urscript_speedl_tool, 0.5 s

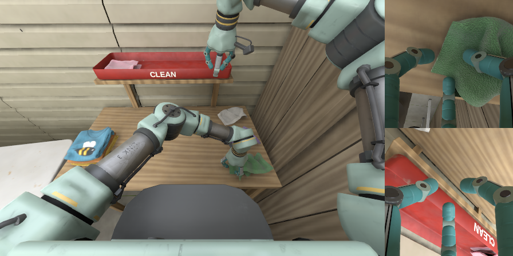R 93 217 501, 0 95 31, -94 10 -32, 32, tips 0 -24 147, 21 12 147, -21 12 146. L 204 613 285, 8 100 1, 65 -6 75, 41, tips 0 29 146, 25 -14 146, -25 -14 146. Base. Head 0 48. Camera 640, 0 75 67, 100 0 0

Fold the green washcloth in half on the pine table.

speedl(in_tool([0.000, 0.000, 0.000, 0.00, 0.00, 0.00]), a=5) # right
rq_move(197) # right
set_thumb([0.000, 0.000, 0.000]) # right
set_index([0.000, 0.000, 0.000]) # right
set_middle([0.000, 0.000, 0.000]) # right
speedl(in_tool([0.000, 0.000, 0.015, 0.02, 0.00, 0.00]), a=5) # left
rq_move(181) # left
set_thumb([0.000, 0.000, 0.000]) # left
set_index([0.000, 0.000, 0.000]) # left
set_middle([0.000, 0.000, 0.000]) # left
set_base([0.000, 0.000, 0.000])
set_head([0.00, 0.00])
